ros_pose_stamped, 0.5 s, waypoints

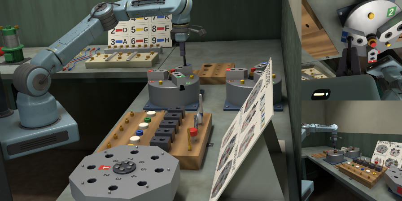R 654 -123 183, 0 1 -100, -66 -76 -1, 7. Base. Camera -163 -1643 622, 37 86 -35, 90 -42 -9
pose: {position: {x: 0.6539, y: -0.1228, z: 0.1828}, orientation: {x: -0.937, y: 0.350, z: 0.002, w: 0.005}}
gripper: {position: 0.0075}
base: {forward: 0.0000, left: 0.0000, turn_left: 0.000}

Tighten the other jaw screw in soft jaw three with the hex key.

pose: {position: {x: 0.6539, y: -0.1231, z: 0.1815}, orientation: {x: -0.950, y: 0.313, z: 0.002, w: 0.004}}
gripper: {position: 0.0258}
base: {forward: -0.0001, left: -0.0001, turn_left: 0.000}
